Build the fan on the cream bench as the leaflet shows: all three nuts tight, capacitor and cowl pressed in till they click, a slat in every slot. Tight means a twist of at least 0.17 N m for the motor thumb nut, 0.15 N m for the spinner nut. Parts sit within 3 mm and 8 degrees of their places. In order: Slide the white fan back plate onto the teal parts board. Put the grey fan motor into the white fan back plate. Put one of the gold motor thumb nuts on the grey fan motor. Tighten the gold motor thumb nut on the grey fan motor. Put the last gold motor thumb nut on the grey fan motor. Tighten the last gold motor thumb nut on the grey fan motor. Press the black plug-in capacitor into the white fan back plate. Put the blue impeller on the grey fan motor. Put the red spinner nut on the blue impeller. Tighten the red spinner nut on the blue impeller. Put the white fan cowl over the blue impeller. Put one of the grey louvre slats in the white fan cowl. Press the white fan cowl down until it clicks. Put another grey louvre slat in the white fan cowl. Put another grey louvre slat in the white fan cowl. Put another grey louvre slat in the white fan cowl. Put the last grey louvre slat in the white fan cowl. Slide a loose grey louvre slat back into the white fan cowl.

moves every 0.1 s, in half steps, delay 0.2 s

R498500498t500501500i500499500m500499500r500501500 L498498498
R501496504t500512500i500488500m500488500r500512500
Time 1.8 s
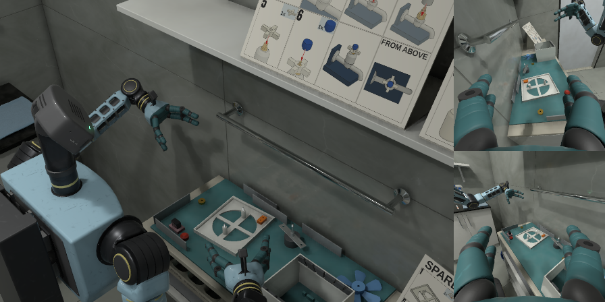C537 R494738479489516598599497512112t519434631i519566631m481566631r481434631e446784432 L449749614570528434428521434112t519566631i519434631m481434631r481566631e358756600

R505490511e507494486
R512494528495500497500t500505500i500496500m500496500r500504500e510486469
R519504547486502491500t500513502i500479502m500479502r500521502e519484465 L500500498
R527520566474502483500t500502500i500497500m500497500r500503500e535480466
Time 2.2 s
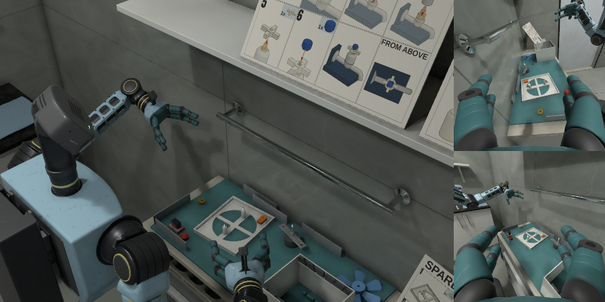C537 R494738481488516598599497512095t519445631i519556632m481556632r481444632e447783430 L449749614570528434428521434112t519566631i519434631m481434631r481566631e358756600

R530532579459504474500t500517500i500474500m500474500r500526500
R532540589448504467500t500498499i500502499m500502499r500498499
R527544596440504462500t500494499i500509498m500509498r500491498
R520542600436502459500i500514498m500514498r500486498
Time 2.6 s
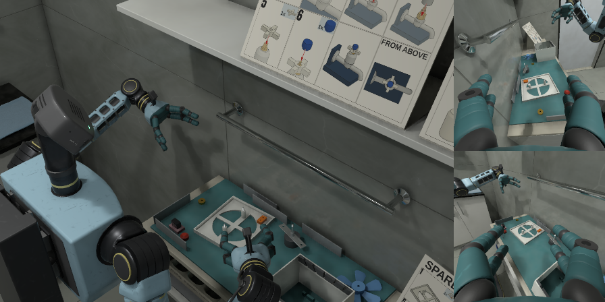C537 R499742493492536593598488513066t519456632i519539633m481539633r481461633e456779424 L449749614570528434428521434112t519566631i519434631m481434631r481566631e358756600

R512540602434500459500
R504536593438498462500
R498532582446496469500e644374501
R494526573453494473500e630368522
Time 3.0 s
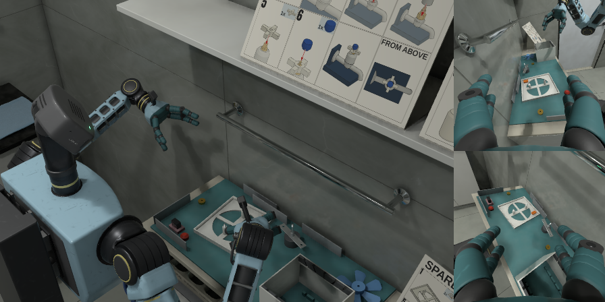C537 R502750510502568573594473522089t519447631i519552631m481552631r481448631e478764418 L449749614570528434428521434112t519566631i519434631m481434631r481566631e358756600

R494526565456494477500e615378548
R497528562459494480500e595422586
R497528562459494482500
R491530572457490483500
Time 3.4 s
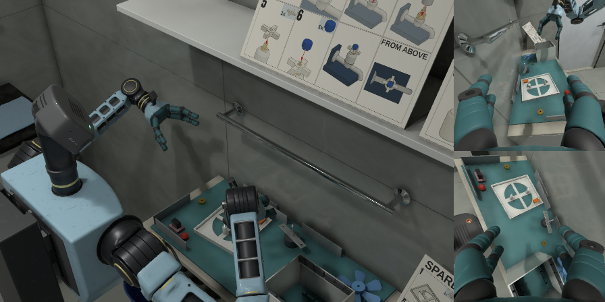C537 R501755522510584553589468533089t519447631i519553631m481553631r481447631e498745425 L449749614570528434428521434112t519566631i519434631m481434631r481566631e358756600

R482540594451482484500e548494678
R474556612446474485500e537468686
R470570621447470491500e524444675
R469580619452468496500e504452659
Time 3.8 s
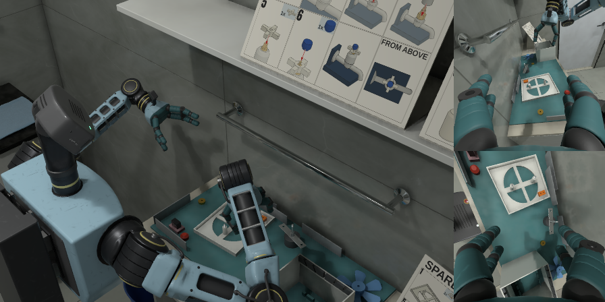C537 R500762535513594530583473548089t519447631i519553631m481553631r481447631e507745452 L449749614570528434428521434112t519566631i519434631m481434631r481566631e358756600

R470588615462470504500
R469594609472470510500
R469594601478472513500
R471592590485476514500
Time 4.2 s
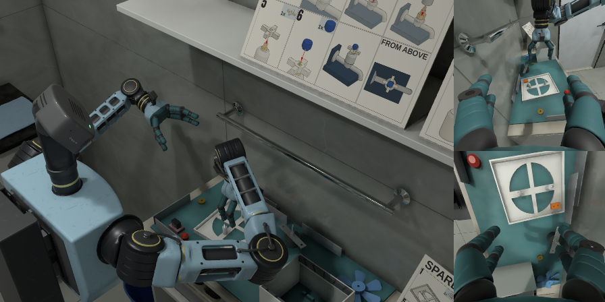C537 R495777555509599507573488567090t519447631i519553631m481553631r481447631e505740477 L449749614570528434428521434112t519566631i519434631m481434631r481566631e358756600

R474582575492482512500
R478570560496488509500
R484554540
R489540525
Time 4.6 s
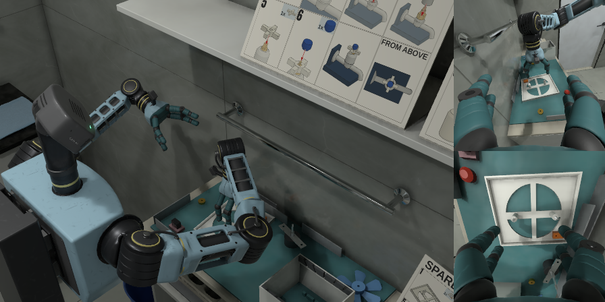C537 R490791568501600499566500576090t519447631i519553631m481553631r481447631e497742492 L449749615570528434428521434112t519566631i519434631m481434631r481566631e358756600

R494524511502498502500
hold
hold
hold
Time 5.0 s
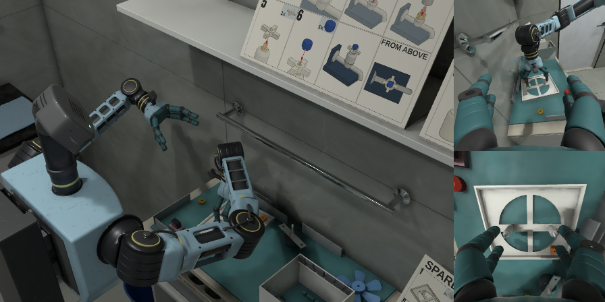C537 R489796571500600499564501577090t519447631i519553631m481553631r481447631e495743495 L449749614570528434428521434112t519566631i519434631m481434631r481566631e358756600

hold
hold
hold
R499498496
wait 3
R502510498
R502524498502500500500
R502540498
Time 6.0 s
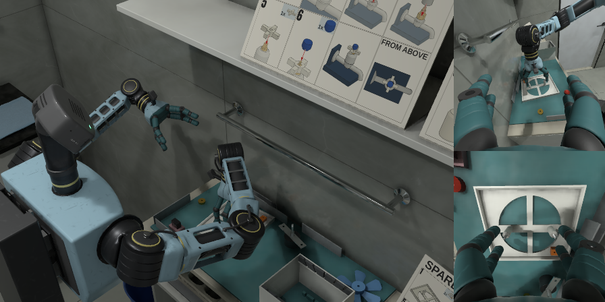C537 R489796571500600500564500577090t519447631i519553631m481553631r481447631e495743495 L449749614570528434428521434112t519566631i519434631m481434631r481566631e358756600

R500550498
R499548496
R499540496
R499524496
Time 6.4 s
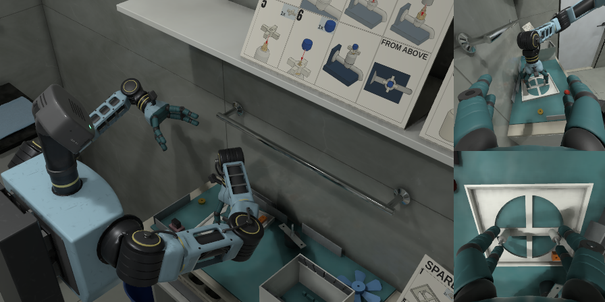C537 R489803572500600500564500577090t519447631i519553631m481553631r481447631e494746495 L449749614570528434428521434112t519566631i519434631m481434631r481566631e358756600

hold
hold
hold
R502500498
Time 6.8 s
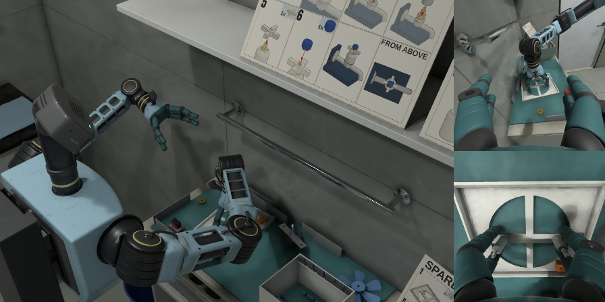C537 R489807572500600500564500577090t519447631i519553631m481553631r481447631e493747495 L449749614570528434428521434112t519566631i519434631m481434631r481566631e358756600

hold
hold
R500498484
R500498473500502500500
R501498469500512500500
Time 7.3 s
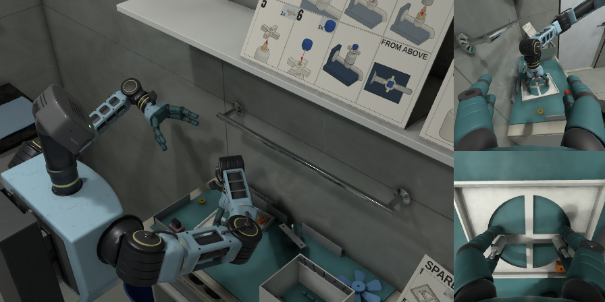C537 R489807571500600500564500577090t519447631i519553631m481553631r481447631e493747494 L449749615570528434428521434112t519566631i519434631m481434631r481566631e358756600

R502500473500526500500
R503500475500540500500e504514483
R501500477500550500500r500497499e501516485
R502500479500560500500t500499499r500496499e499516486
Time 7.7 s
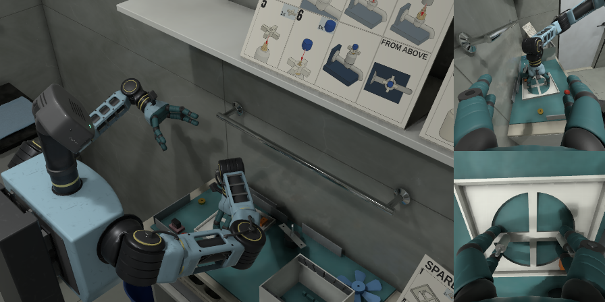C537 R489807568500600501572499569090t518448631i519554631m481553631r481449631e495748490 L449749615570528434428521434112t519566631i519434631m481434631r481566631e358756600

R502500479500566500500i500499500
R502500479500570500500i500499500
R502500479500570500500r500496500
R502500479500570500500
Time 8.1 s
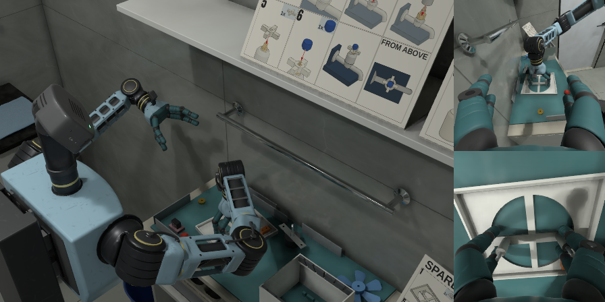C537 R490807565501600500591499541090t518447631i519553631m481553631r481448631e496751488 L449749614570528434428521434112t519566631i519434631m481434631r481566631e358756600

R502500481500570500500
R502500479500570502500i500501500
R502500479500570502500
R502500479500570500500i500502500
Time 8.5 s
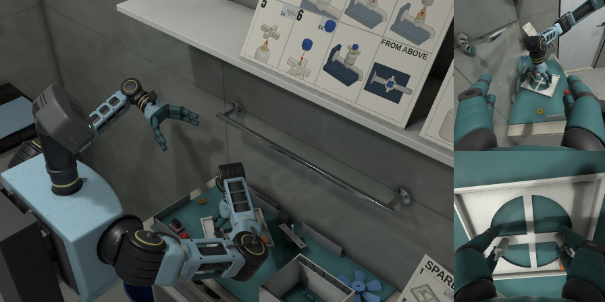C537 R490807562501600500600499503089t518447631i519552631m481553631r481446631e496752485 L449749614570528434428521434112t519566631i519434631m481434631r481566631e358756600

R500500482500572500500r500499500e493520487
R500500482500572500500t500500501r500500499
R502500481500572500500i500502500r500501500
R502500479500570500500i500502500
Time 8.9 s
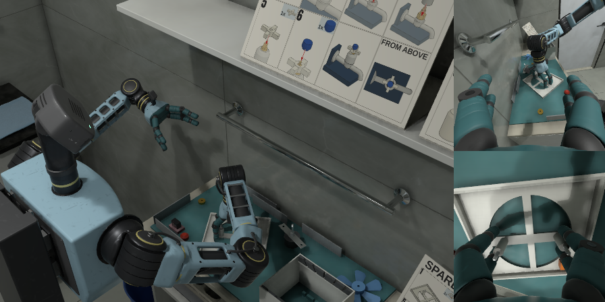C537 R490807559500600500594500465090t518446631i519552631m481553631r481445631e496755482 L449749614570528434428521434112t519566631i519434631m481434631r481566631e358756600

R502502479500570500500r500501500
R502502479500570500500r500501500
R502502479500572500500r500501500
R500500480500572500500
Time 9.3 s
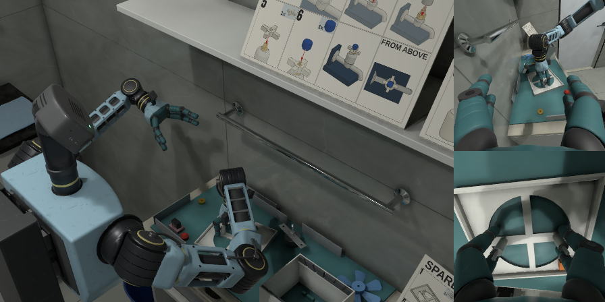C537 R490807556501600500574500432090t518446631i519553631m481553631r481446631e495757480 L449749615570528434428521434112t519566631i519434631m481434631r481566631e358756600

R502500479500572500500
R502500479498572500500e489520488
R502500481500572500500i500502499
R500500482500570500500r500501501
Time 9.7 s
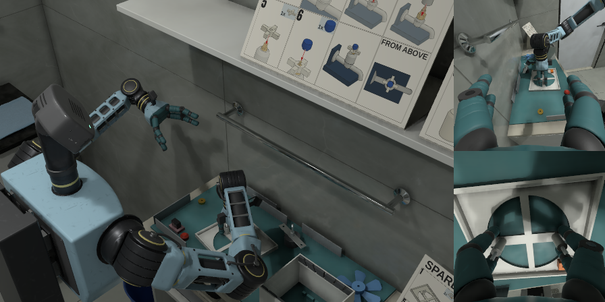C537 R491807553501600500542500409090t518447631i519553631m481553631r481447631e494760477 L449749614570528434428521434112t519566631i519434631m481434631r481566631e358756600

R500500482500572500500
R500500480500572502500i500501500e499506488
R500500482500572500500e503502487
R502500481500570500500
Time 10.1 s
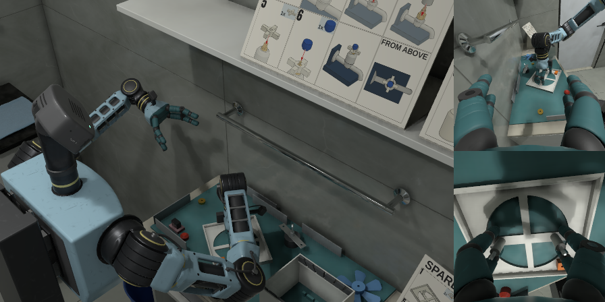C537 R491807551500600500504500400090t518447631i519553631m481553631r481447632e493763475 L449749614570528434428521434112t519566631i519434631m481434631r481566631e358756600

R502500481500570500500e503502487
R502500479498570500500r500500499e507498486
R502500479498572500500e503500487
R502500481500572500500
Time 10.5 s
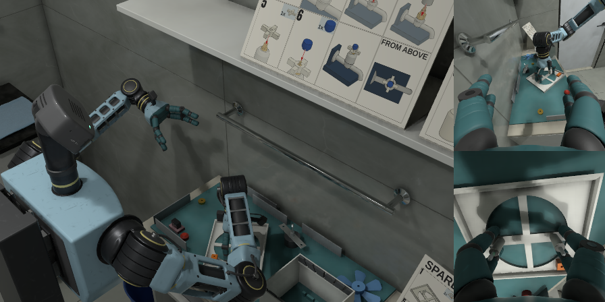C537 R491807548500600500466500406090t518447631i519553631m481553631r481447631e494763472 L449749614570528434428521434112t519566631i519434631m481434631r481566631e358756600

R500500482500572500500e501504485
R500500482500572500500e505500485
R500502480500572500500e503502485
R500502480500570502500e501502485
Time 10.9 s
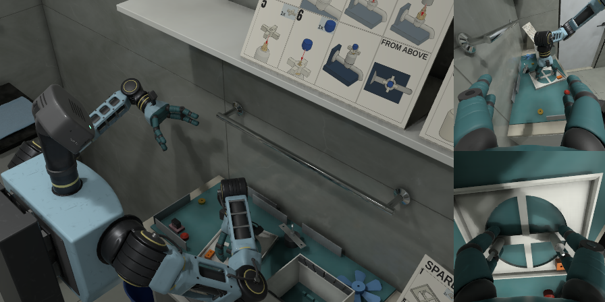C537 R491807545500600500433500426090t518447631i519553631m481553631r481447631e495763469 L449749614570528434428521434112t519566631i519434631m481434631r481566631e358756600

R502500479500570502500e505496485
R502500481500572500500r500500501e503498485
R502500481500572500500
R500500482500572500500
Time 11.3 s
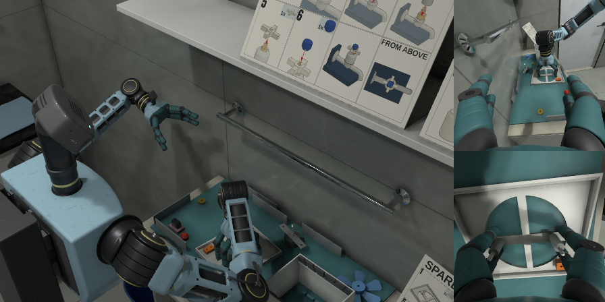C537 R491807542500600500410500456090t518447631i519552631m481553631r481447631e495763466 L449749614570528434428521434112t519566631i519434631m481434631r481566631e358756600

R500500480500572500500e505498485
R500500480500572500500r500499500e505498485
R502500481498572500500
R502502481498572502500
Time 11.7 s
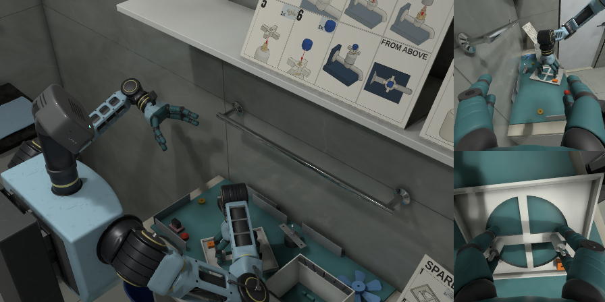C537 R491807540500600500400500494090t518447631i519553631m481553631r481448632e495763464 L449749614570528434428521434112t519566631i519434631m481434631r481566631e358756600

R502500481500570502500e499504486
R500500480500570500500e504498483
R502500479500570500500r500498500e502498483
R502500481500568500500r500498499
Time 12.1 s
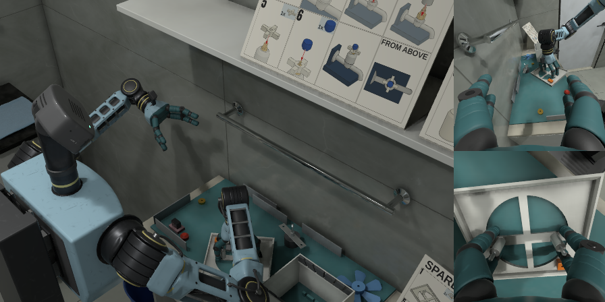C537 R491807537500600500405500533091t518447631i519554631m481553631r481448632e495764461 L449749614570528434428521434112t519566631i519434631m481434631r481566631e358756600

R500500484500562500500
R499502486500552500500r500498499
R499502488500542500500
R500500490500534502500i500499500
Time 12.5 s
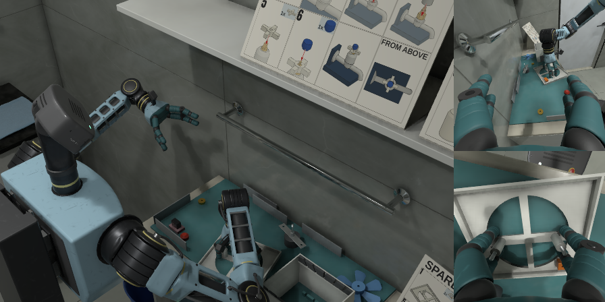C537 R492807534500600500422500563091t518447631i519554631m481553631r481447631e495765459 L449749614570528434428521434112t519566631i519434631m481434631r481566631e358756600

R500500492500530500500
R501500494500522500500r500498500
hold
hold
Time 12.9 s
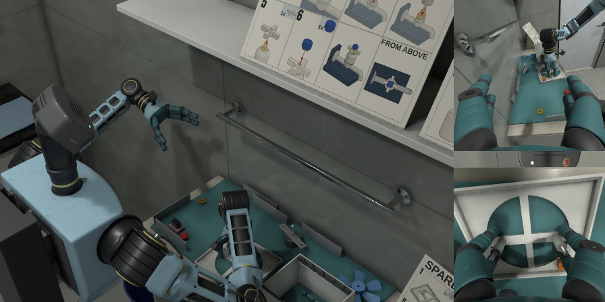C537 R492807533500600500433500574091t518447631i519553631m481553631r481447631e494766458 L449749614570528434428521434112t519566631i519434631m481434631r481566631e358756600

hold
hold
R499492496
R499482496
R500466498
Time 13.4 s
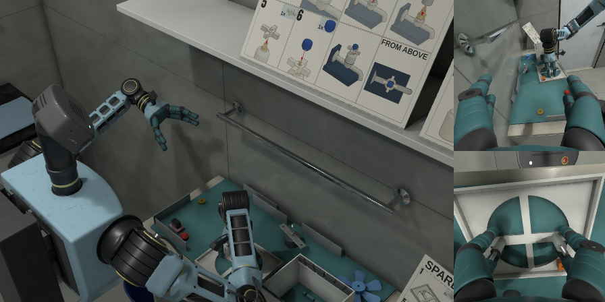C537 R492807533500600500435500576091t518447631i519553631m481553631r481447631e494766458 L449749614570528434428521434112t519566631i519434631m481434631r481566631e358756600

R500456498r500499500e516482509
R500450498r500501500e525472509
R500450498e523472509
R500458498e518474508
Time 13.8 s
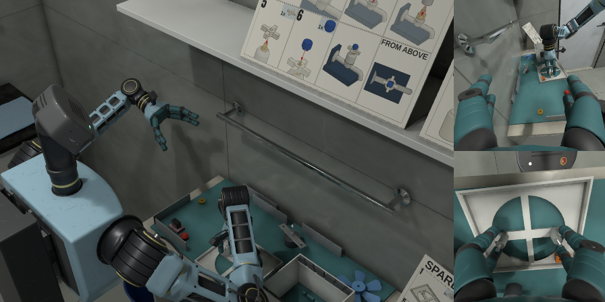C537 R492801533500600500435500576090t518447631i519553631m481553631r481446631e496763458 L449749614570528434428521434112t519566631i519434631m481434631r481566631e358756600

R498468498e514478507
hold
R500490498
hold
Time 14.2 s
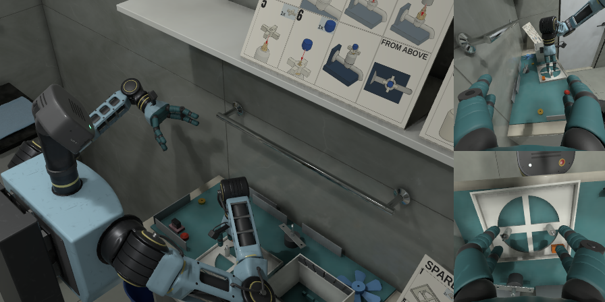C537 R491795533500600500435500576090t518447631i519553631m481553631r481447631e498760459 L449749614570528434428521434112t519566631i519434631m481434631r481566631e358756600

hold
hold
R502488502
R505480503502498500500e511484506
R505480503
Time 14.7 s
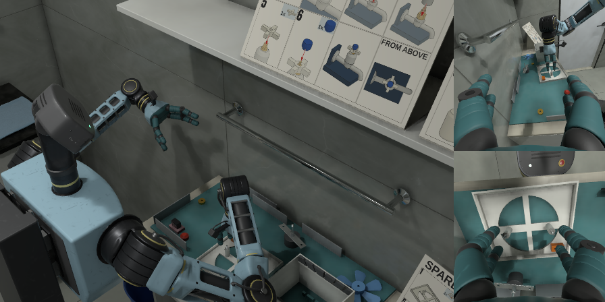C537 R492794533500600500435500576090t518447631i519553631m481553631r481447631e499759459 L449749614570528434428521434112t519566631i519434631m481434631r481566631e358756600

hold
hold
hold
hold
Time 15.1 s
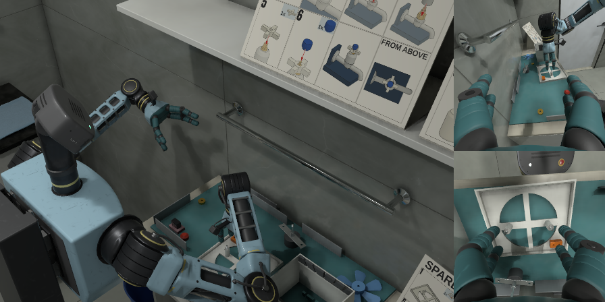C537 R492792534500600501435499576090t518447631i519553631m481553631r481447631e500757460 L449749614570528434428521434112t519566631i519434631m481434631r481566631e358756600

R519492510507496494500t500511500i500488500m500488500r500513500
R538484524515490486500
R564480541526482478500t500510499i500488500m500489500r500512500
R583480551535476472500t500510500i500488500m500489500r500512500
R602476553538468469500t500511500i500488500m500488500r500512500
